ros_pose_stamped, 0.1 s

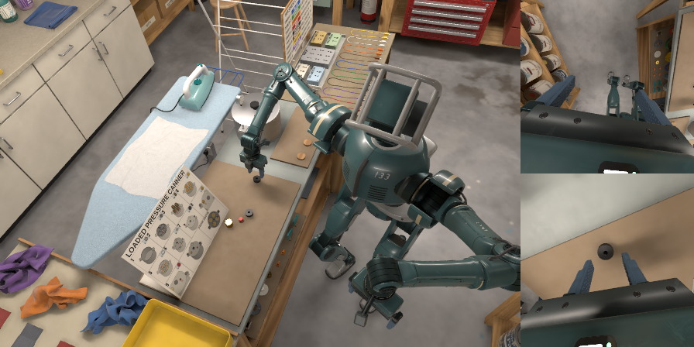R 237 -468 76, 0 0 -100, -30 95 0, 52. L 441 288 422, -1 0 -100, 0 -100 0, 110. Base. Camera 773 409 1409, -33 -51 -79, -76 65 -11
right_pose: {position: {x: 0.2370, y: -0.4681, z: 0.0762}, orientation: {x: -0.154, y: 0.988, z: 0.002, w: 0.001}}
right_gripper: {position: 0.0516}
left_pose: {position: {x: 0.4405, y: 0.2882, z: 0.4224}, orientation: {x: 1.000, y: 0.000, z: -0.003, w: 0.002}}
left_gripper: {position: 0.1100}
base: {forward: 0.0000, left: 0.0000, turn_left: 0.000}

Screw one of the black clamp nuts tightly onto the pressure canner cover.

right_pose: {position: {x: 0.2370, y: -0.4681, z: 0.0652}, orientation: {x: -0.154, y: 0.988, z: 0.002, w: 0.001}}
left_pose: {position: {x: 0.4401, y: 0.2883, z: 0.4224}, orientation: {x: 1.000, y: 0.000, z: -0.003, w: 0.002}}
base: {forward: -0.0001, left: 0.0000, turn_left: 0.000}
